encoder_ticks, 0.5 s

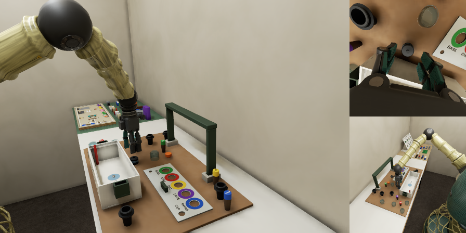R joints 119 27 44 105 -69 -56 57, 723 -106 95, -1 -2 -100, 6 -100 2, 62. Torso joints 654. Base. Camera 435 -1068 538, 45 84 -30, 87 -48 -5
3403,2353,2547,3240,1267,1407,2693,62,654,0,0,2048

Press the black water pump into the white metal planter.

3369,2340,2531,3232,1239,1441,2709,62,654,0,0,2048
